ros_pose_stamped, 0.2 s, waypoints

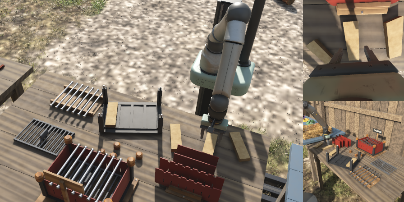R 512 116 74, 0 0 -100, 6 -100 0, 68. Base. Camera 1513 185 1189, -69 -25 -68, -37 93 3
pose: {position: {x: 0.5121, y: 0.1156, z: 0.0738}, orientation: {x: 0.999, y: 0.032, z: -0.002, w: 0.001}}
gripper: {position: 0.0677}
base: {forward: 0.0000, left: 0.0000, turn_left: 0.000}

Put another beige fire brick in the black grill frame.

pose: {position: {x: 0.5118, y: 0.1186, z: 0.0558}, orientation: {x: 1.000, y: 0.032, z: -0.001, w: 0.001}}
base: {forward: 0.0000, left: -0.0001, turn_left: 0.000}
